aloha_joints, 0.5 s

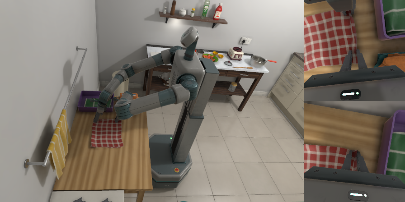R joints 63 3 -84 70 48 -74 -113, 698 77 16, 30 6 -95, 4 -100 -5, 19. L joints 79 20 -117 113 50 -75 108, 531 70 16, 30 7 -95, 4 -100 -6, 19. Torso joints 786. Base. Camera 486 1224 1238, -14 -75 -65, -99 7 13
[1.382, 0.343, -2.045, 1.965, 0.864, -1.301, 1.887, 0.15, 1.104, 0.060, -1.471, 1.218, 0.839, -1.298, -1.969, 0.15, 0.786, 0.000, 0.000, 0.000]

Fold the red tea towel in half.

[1.377, 0.345, -2.051, 1.963, 0.857, -1.305, 1.886, 0.09, 1.100, 0.055, -1.470, 1.209, 0.836, -1.287, -1.970, 0.10, 0.786, 0.000, 0.000, 0.000]
